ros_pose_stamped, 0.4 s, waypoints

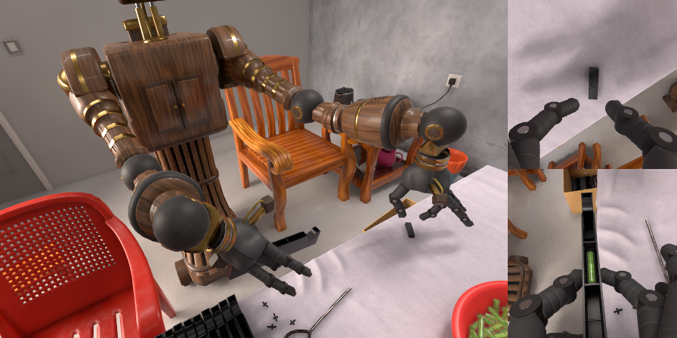R 682 31 103, -10 62 -78, 99 9 -5, 10, tips 0 -15 144, 23 78 145, 0 12 146, -23 78 145. L 730 403 53, -1 0 -100, -69 -72 0, 28, tips 0 24 145, 23 -103 129, 0 -22 146, -23 -103 129. Camera 990 -112 528, -78 32 -54, 44 89 -11
right_pose: {position: {x: 0.6823, y: 0.0307, z: 0.1034}, orientation: {x: -0.642, y: -0.692, z: -0.203, w: 0.261}}
right_gripper: {position: 0.0102}
right_thumb: {thumb_x: 0.0000, thumb_y: -0.0155, thumb_z: 0.1438}
right_index: {index_x: 0.0230, index_y: 0.0783, index_z: 0.1451}
right_middle: {middle_x: 0.0000, middle_y: 0.0124, middle_z: 0.1457}
right_ring: {ring_x: -0.0230, ring_y: 0.0783, ring_z: 0.1451}
left_pose: {position: {x: 0.7297, y: 0.4026, z: 0.0530}, orientation: {x: 0.927, y: -0.374, z: -0.002, w: 0.002}}
left_gripper: {position: 0.0279}
left_thumb: {thumb_x: 0.0000, thumb_y: 0.0236, thumb_z: 0.1451}
left_index: {index_x: 0.0230, index_y: -0.1026, index_z: 0.1292}
left_middle: {middle_x: 0.0000, middle_y: -0.0220, middle_z: 0.1464}
left_ring: {ring_x: -0.0230, ring_y: -0.1026, ring_z: 0.1291}

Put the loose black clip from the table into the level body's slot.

right_pose: {position: {x: 0.6824, y: 0.0306, z: 0.1035}, orientation: {x: -0.642, y: -0.692, z: -0.203, w: 0.261}}
right_gripper: {position: 0.0000}
right_thumb: {thumb_x: 0.0000, thumb_y: 0.0096, thumb_z: 0.1310}
right_index: {index_x: 0.0230, index_y: 0.0786, index_z: 0.1450}
right_middle: {middle_x: 0.0000, middle_y: -0.0238, middle_z: 0.1228}
right_ring: {ring_x: -0.0230, ring_y: 0.0786, ring_z: 0.1450}
left_pose: {position: {x: 0.7306, y: 0.4008, z: 0.0384}, orientation: {x: 0.933, y: -0.361, z: 0.000, w: 0.000}}
left_gripper: {position: 0.0219}
left_thumb: {thumb_x: 0.0000, thumb_y: 0.0206, thumb_z: 0.1446}
left_index: {index_x: 0.0230, index_y: -0.1016, index_z: 0.1290}
left_middle: {middle_x: 0.0000, middle_y: -0.0185, middle_z: 0.1459}
left_ring: {ring_x: -0.0230, ring_y: -0.1017, ring_z: 0.1290}
